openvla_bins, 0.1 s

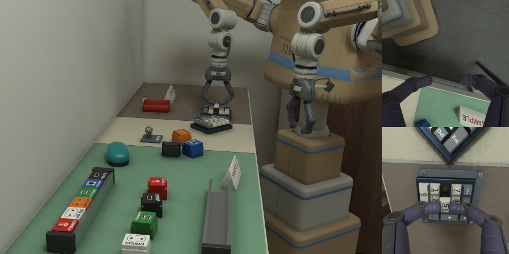R 93 -78 1682, -3 95 32, -100 -6 8, 10, tips 0 -14 130, 0 12 131. L 296 10 1283, -4 95 32, 25 32 -91, 39, tips 0 29 130, 0 -27 131. Base. Camera 1355, 4 -95 -32

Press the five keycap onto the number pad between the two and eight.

127 131 129 128 128 128 0 128 128 128 128 128 128 128 128 128 128 128 128 79 128 128 128 128 128 128 128 128 128
